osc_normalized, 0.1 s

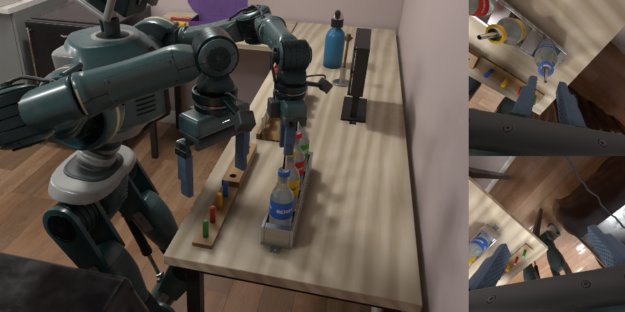R 402 -389 344, 0 0 -100, -50 -86 0, 110. L 475 -84 252, 0 0 -100, 41 -91 0, 28. Base. Camera 604 -1051 773, -22 84 -49, 97 26 2

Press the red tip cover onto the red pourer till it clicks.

[0.000, 0.000, 0.000, 0.000, 0.000, 0.000, -1.00, -0.046, -0.001, 0.018, 0.000, 0.000, 0.000, 0.47, 0.000, 0.000, 0.000]
